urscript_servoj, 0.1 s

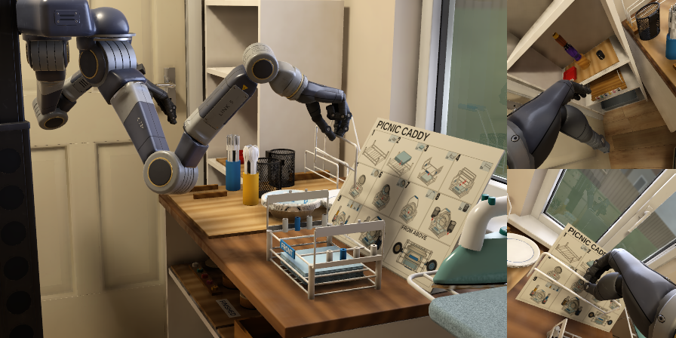R joints 74 47 -20 95 46 -85 -20, 450 -562 259, 34 -8 -94, 91 -22 35, 0, tips 15 39 125, 24 55 125, 7 54 126, -10 43 56, -22 42 51. L joints 69 50 -74 131 38 -98 38, 405 221 177, 0 0 -100, -100 0 0, 96, tips 15 12 123, 21 -106 124, 4 -106 125, -13 -107 122, -28 -104 102. Torso joints 560. Base. Camera -526 -1711 530, 54 81 -23, 83 -55 0
servoj([1.2851, 0.8119, -0.3420, 1.6545, 0.8076, -1.4792, -0.3482]) # right
rq_move(254) # right
set_thumb([0.015, 0.039, 0.125]) # right
set_index([0.024, 0.055, 0.125]) # right
set_middle([0.007, 0.054, 0.126]) # right
set_ring([-0.010, 0.043, 0.056]) # right
set_little([-0.022, 0.042, 0.051]) # right
servoj([1.1985, 0.8755, -1.2979, 2.2887, 0.6596, -1.7078, 0.6686]) # left
rq_move(0) # left
set_thumb([0.015, 0.012, 0.123]) # left
set_index([0.021, -0.106, 0.124]) # left
set_middle([0.004, -0.106, 0.125]) # left
set_ring([-0.013, -0.107, 0.122]) # left
set_little([-0.028, -0.104, 0.102]) # left
set_torso([0.560])
set_base([0.000, 0.000, 0.0000])

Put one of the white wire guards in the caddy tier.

servoj([1.3509, 0.8586, -0.2906, 1.5241, 0.8802, -1.4819, -0.4877]) # right
rq_move(255) # right
set_thumb([0.016, 0.052, 0.121]) # right
set_index([0.023, 0.050, 0.123]) # right
set_middle([0.006, 0.047, 0.122]) # right
set_ring([-0.010, 0.044, 0.056]) # right
set_little([-0.021, 0.041, 0.052]) # right
